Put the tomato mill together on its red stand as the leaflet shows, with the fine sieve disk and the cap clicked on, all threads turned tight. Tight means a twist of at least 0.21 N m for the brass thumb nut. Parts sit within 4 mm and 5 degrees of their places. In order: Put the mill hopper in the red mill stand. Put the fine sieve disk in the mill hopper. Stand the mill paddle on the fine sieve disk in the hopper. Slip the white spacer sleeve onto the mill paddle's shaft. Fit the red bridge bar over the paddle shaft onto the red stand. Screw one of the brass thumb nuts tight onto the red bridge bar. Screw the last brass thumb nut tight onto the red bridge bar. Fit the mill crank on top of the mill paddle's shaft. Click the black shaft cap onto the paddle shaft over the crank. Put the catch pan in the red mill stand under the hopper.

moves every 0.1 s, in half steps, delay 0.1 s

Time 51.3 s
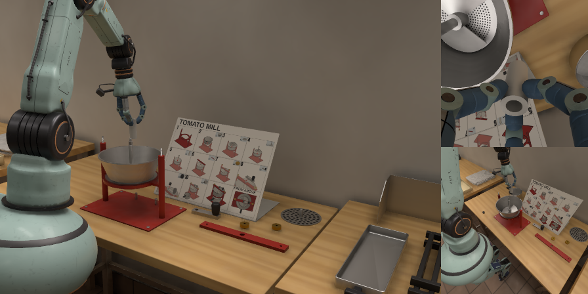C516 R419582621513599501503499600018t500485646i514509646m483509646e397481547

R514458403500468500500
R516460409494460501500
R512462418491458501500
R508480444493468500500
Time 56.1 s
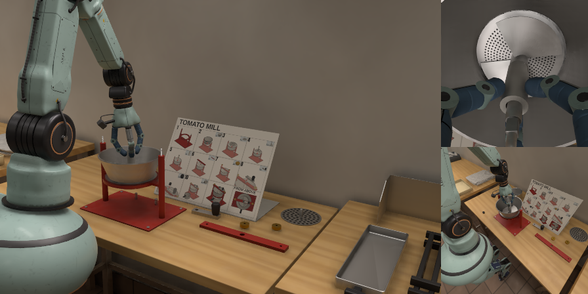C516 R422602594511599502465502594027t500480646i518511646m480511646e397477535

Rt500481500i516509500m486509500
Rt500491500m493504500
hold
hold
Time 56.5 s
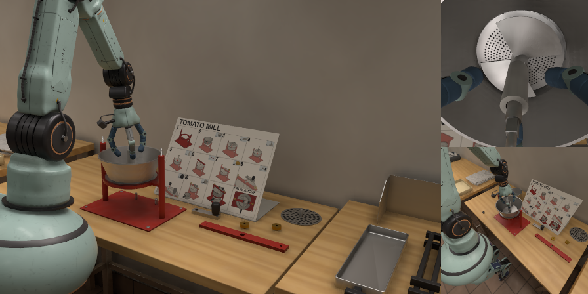C516 R422602594511599502465502594067t500458647i536521647m464521647e397477535

hold
R500498500
R500486500
R500468500
R499440498
R503422493502500499500
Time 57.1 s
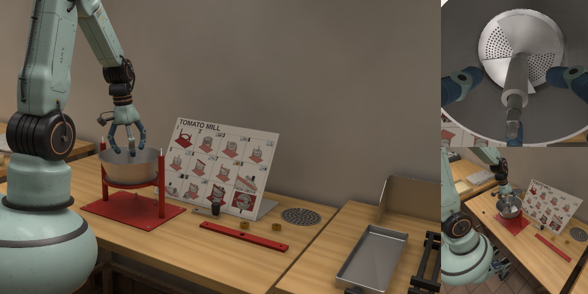C516 R423599594511599502465502594068t500458647i536521647m464521647e396476532

R520434467508508498500
R539462437513518499500
R556484418517526497500
R564500413519530496500
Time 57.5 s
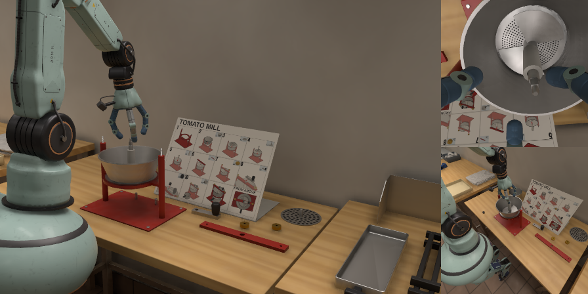C516 R427586587512599507471497596068t500458647i536521647m464521647e390473517

R574506416516532495500
R580506424512532497500
R589504435508532498500
R598504446505532497500
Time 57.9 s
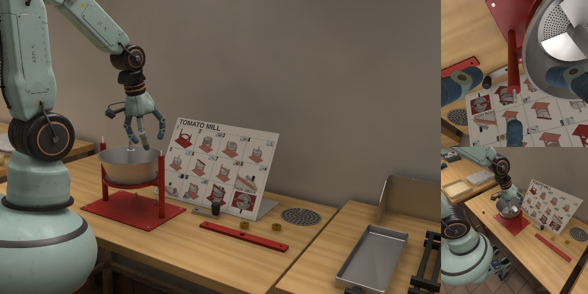C516 R442586569517597516494485599068t500458647i536521647m464521647e380473511

R604510456502532499500
R605520465498532501500
R605534472498530504500
R603548478497526507500
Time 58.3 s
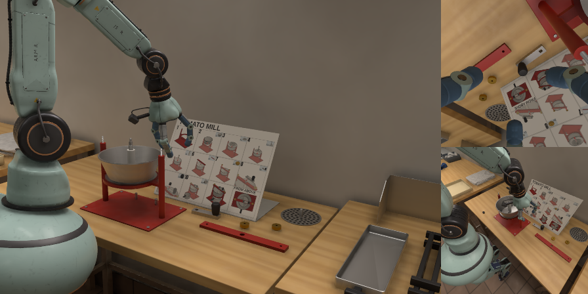C516 R463588559520597514517482597068t500458647i536521647m464521647e388474521

R597560484495522508500
R591570488496518509500
R585578491494516510500
R584582492494516513500
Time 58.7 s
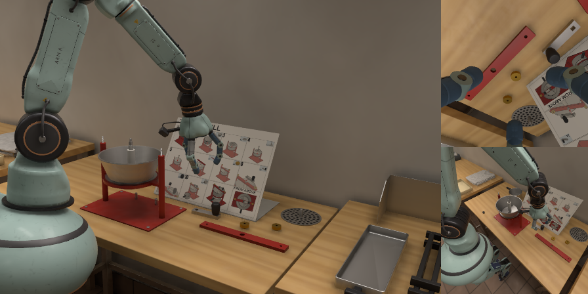C516 R484600555516598509534486593068t500458647i536521647m464521647e412479531

R581582496494514513500
R580582497496514512500
R577580496494514510500
R571572495494512510500
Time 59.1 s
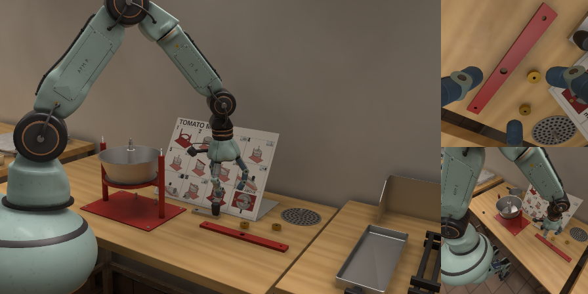C516 R501617553506600504545494589068t500458647i536521647m464521647e437492537

R554556496495510508500
R536538497496506505500
R518518499
hold
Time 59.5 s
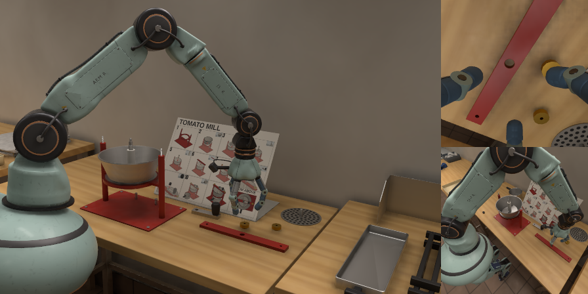C516 R513629552499600500552500586068t500458647i536521647m464521647e451506539

hold
hold
hold
R500522500t500503499i496498499m504498499
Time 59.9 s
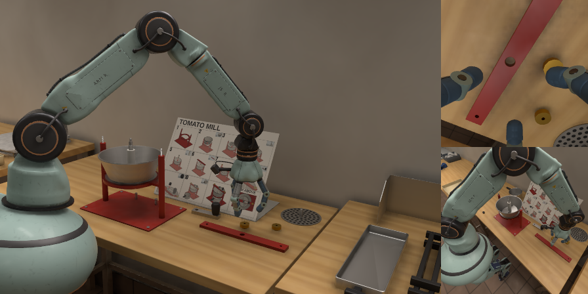C516 R514630552500600500552500586068t500458647i536521647m464521647e452506539

R500546500t500510498i488493497m512493497
R501566502502502499500t500505499i494497499m506496499
R503574501t500499501i502501501m498501501
R503564501
